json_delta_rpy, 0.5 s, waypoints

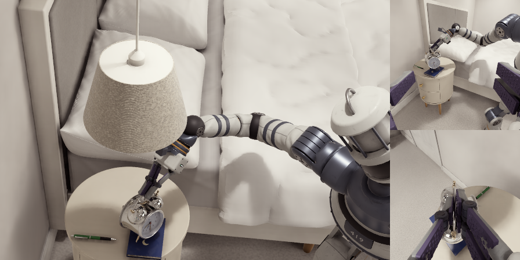R 416 -496 201, 78 9 -62, 8 -100 -5, 4. L 444 54 343, -33 -93 -14, -94 33 5, 120. Camera 1116 325 1490, -53 -50 -69, -74 67 8

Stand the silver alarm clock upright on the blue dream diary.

{"right": {"position": {"x": 0.2, "y": 13.4, "z": -13.9}, "rotation": {"roll": 0.0, "pitch": 0.0, "yaw": 1.0}, "grip": 0.00}, "left": {"position": {"x": -0.2, "y": 0.2, "z": 0.0}}}
